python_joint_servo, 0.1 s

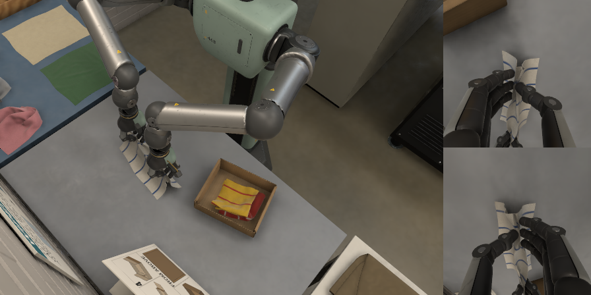R joints 107 23 -112 104 -71 12 3, 506 -91 89, 0 0 -100, -97 22 0, 0, tips 0 -7 143, 23 13 147, 0 11 148, -23 13 147. L joints 106 18 -113 93 -72 14 -28, 544 79 91, 0 1 -100, 97 -22 0, 0, tips 0 6 142, 23 -13 146, 0 -11 148, -23 -13 147. Torso joints 680. Base. Camera 903 499 1202, -44 -26 -86, -62 78 8
right.servo_j([1.875, 0.394, -1.963, 1.810, -1.237, 0.208, 0.050])
right.gripper.move(0.000)
right.move_thumb(0.000, -0.007, 0.143)
right.move_index(0.023, 0.013, 0.147)
right.move_middle(0.000, 0.011, 0.148)
right.move_ring(-0.023, 0.013, 0.147)
left.servo_j([1.856, 0.310, -1.967, 1.627, -1.256, 0.245, -0.494])
left.gripper.move(0.000)
left.move_thumb(0.000, 0.006, 0.142)
left.move_index(0.023, -0.013, 0.146)
left.move_middle(0.000, -0.011, 0.148)
left.move_ring(-0.023, -0.013, 0.147)
torso.move(0.680)
base.move(0.000, 0.000, 0.000)

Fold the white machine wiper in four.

right.servo_j([1.898, 0.398, -1.947, 1.825, -1.255, 0.230, 0.062])
right.move_thumb(0.000, 0.004, 0.138)
right.move_middle(0.000, -0.002, 0.142)
left.servo_j([1.916, 0.313, -2.006, 1.666, -1.214, 0.283, -0.462])
left.move_thumb(0.000, -0.003, 0.138)
left.move_index(0.023, -0.012, 0.147)
left.move_middle(0.000, 0.000, 0.143)
